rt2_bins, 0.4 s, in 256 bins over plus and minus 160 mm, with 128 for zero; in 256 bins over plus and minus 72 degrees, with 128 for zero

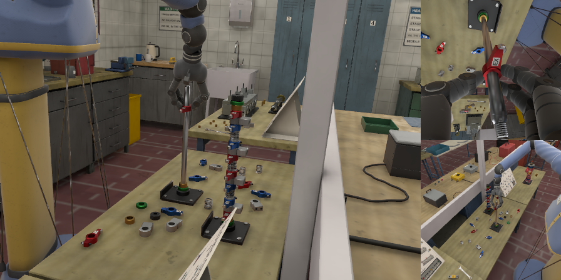R 592 -308 358, -6 44 -90, -98 14 14, 20, tips 0 -22 176, 15 24 178, -15 16 176. Base. Camera 649 -1614 602, 2 96 -28, 100 -1 6

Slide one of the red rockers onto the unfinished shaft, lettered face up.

0 128 128 69 129 129 128 246 128 128 128 128 128 128 128 128 128 128 128 128
